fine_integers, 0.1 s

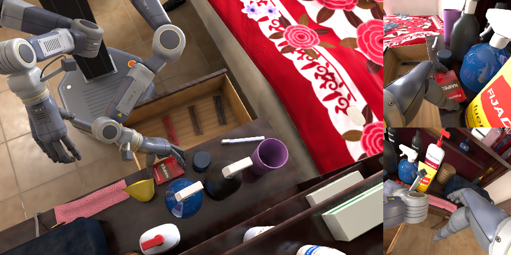R 518 -99 351, 8 13 -99, 98 -18 6, 96, tips 15 -12 123, 21 106 124, 4 106 125, -13 107 122, -28 104 102. L 663 95 168, 62 0 -79, 0 -100 0, 89, tips 15 4 124, 24 -100 125, 7 -100 125, -10 -40 61, -21 -39 55. Camera 842 53 1079, -28 18 -94, 42 90 5
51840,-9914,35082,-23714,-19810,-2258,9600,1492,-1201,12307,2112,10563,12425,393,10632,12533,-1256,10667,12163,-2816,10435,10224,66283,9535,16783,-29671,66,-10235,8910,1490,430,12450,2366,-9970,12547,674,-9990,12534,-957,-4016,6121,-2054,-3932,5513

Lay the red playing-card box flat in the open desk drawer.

51862,-9910,35068,-23713,-19816,-2264,9600,1492,-1200,12307,2112,10562,12425,393,10631,12533,-1256,10666,12164,-2816,10434,10224,66305,9540,16733,-29700,53,-10243,7402,1583,-1302,12593,2347,-8992,12740,580,-9198,12526,-963,-4025,5921,-2063,-3933,5329
